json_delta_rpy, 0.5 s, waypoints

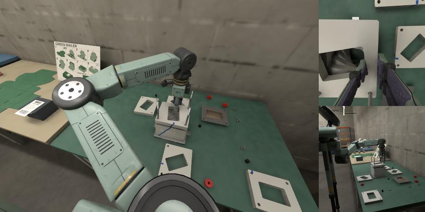R 663 55 143, -1 0 -100, 100 0 -1, 20. Base. Camera 234 23 570, 67 20 -71, 28 -96 0

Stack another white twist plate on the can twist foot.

{"arm": {"position": {"x": 0.4, "y": 0.0, "z": -12.1}, "rotation": {"roll": -0.1, "pitch": -0.1, "yaw": 0.0}, "grip": 0.25}, "base": {"forward": -0.1, "left": 0.0, "turn_left": 0.0}}
